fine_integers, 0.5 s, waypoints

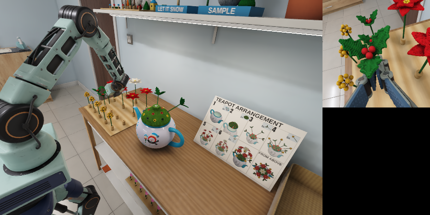R 441 443 159, -7 77 -64, 100 8 -1, 2. Base. Camera 136 -513 666, 54 65 -53, 78 -62 4
44083,44285,15933,-16225,-17489,-7534,243,0,0,0

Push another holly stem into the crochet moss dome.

45111,35263,19836,-20384,-13377,-4877,0,1,-24,-2
